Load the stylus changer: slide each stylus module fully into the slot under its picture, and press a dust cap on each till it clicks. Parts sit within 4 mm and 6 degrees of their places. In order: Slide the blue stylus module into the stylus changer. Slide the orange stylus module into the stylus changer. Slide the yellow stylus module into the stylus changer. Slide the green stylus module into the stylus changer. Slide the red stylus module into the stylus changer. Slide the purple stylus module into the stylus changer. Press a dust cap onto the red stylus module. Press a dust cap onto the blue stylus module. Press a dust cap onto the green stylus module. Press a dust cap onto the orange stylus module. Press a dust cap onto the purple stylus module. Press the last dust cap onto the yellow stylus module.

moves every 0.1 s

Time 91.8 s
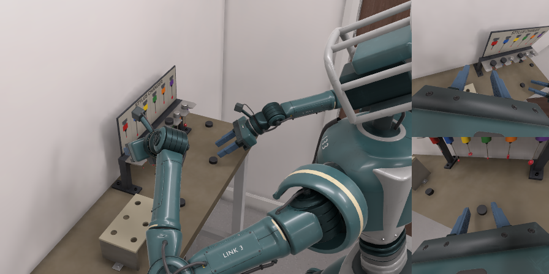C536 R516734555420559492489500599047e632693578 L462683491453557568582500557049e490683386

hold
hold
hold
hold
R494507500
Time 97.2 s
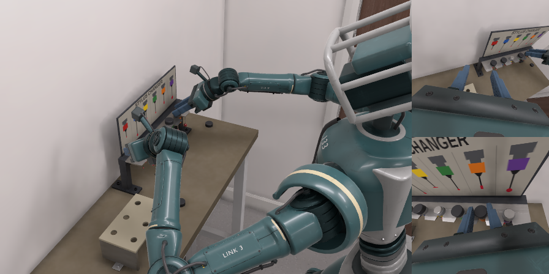C536 R480709576421560512516500599028e598683572 L462683491453557568582500557049e490683386

hold
hold
R500498500
R500500500500500501514
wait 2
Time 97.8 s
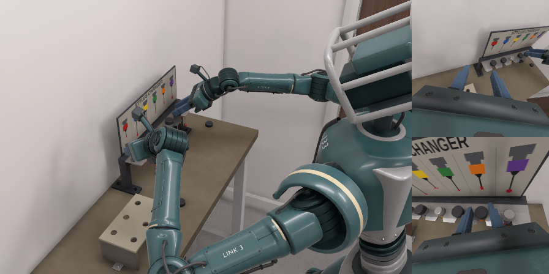C536 R479708576420559512516500599038e598683572 L462683491453557568582500557049e490683386

hold
R503501500500500500505
R511495499
R522490499
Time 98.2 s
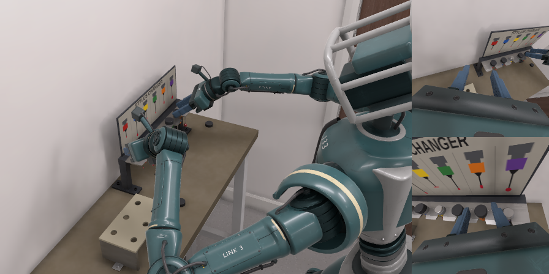C536 R481708576420559512516500599047e600683573 L462683491453557568582500557049e490683386

R533497504500501501500
R540510511500503501500
R539523521501504502500
R533531530501504502500e537511505
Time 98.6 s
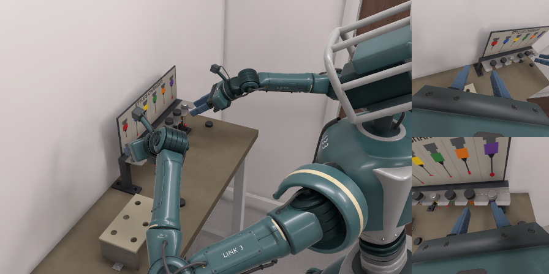C536 R495709579420558515518500598047e616686578 L462683491453557568582500557049e490683386

R527535536500504502500e530508503
R524535538500504502500
R523536539500503502500
R522534538501503502500
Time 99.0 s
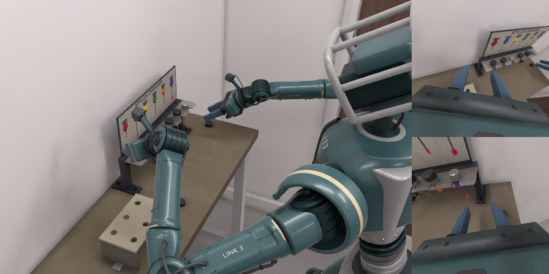C536 R506724595419555520524500597047e627690579 L462683491453557568582500557049e490683386

R517528532501503501500
R512520522500503501500
R506510512
R503504504
